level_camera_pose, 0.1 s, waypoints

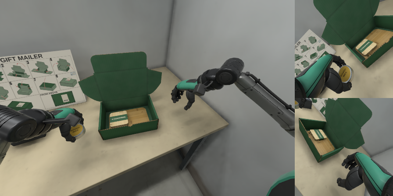R 148 351 348, 1 100 -1, -63 1 77, 41, tips 15 19 124, 21 75 125, 4 74 125, -13 76 122, -27 78 109. L -260 383 234, -1 100 0, 11 0 -99, 53, tips 16 -13 124, 24 -81 125, 6 -81 125, -10 -43 56, -22 -42 51. Base. Head -10 38. Camera 504, 1 68 74, 100 -1 0
R537588337501600499437501577041t500500500i500500500m500500500r500500500l500500500 L435596308499600500511500401053t500500500i500500500m500500500r500500500l500500500 B500500500 E500500

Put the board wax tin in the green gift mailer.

R537588337500600499436501577040i500499500m500499500r500499500 L457595321500600500509500400039t500485498i500506499m500508498l501501501 B501501500
